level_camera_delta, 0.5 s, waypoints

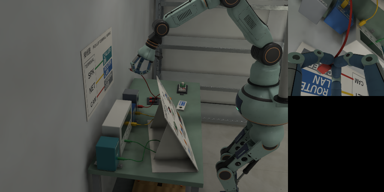R -29 520 1317, -44 90 -8, 6 -6 -100, 2, tips 0 -13 133, 3 3 131, -9 6 132. Base. Camera 797, 1 44 90, 100 -1 0

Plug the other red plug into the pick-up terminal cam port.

R500500500500500500498t500504498i497498498m503497498 B500577500
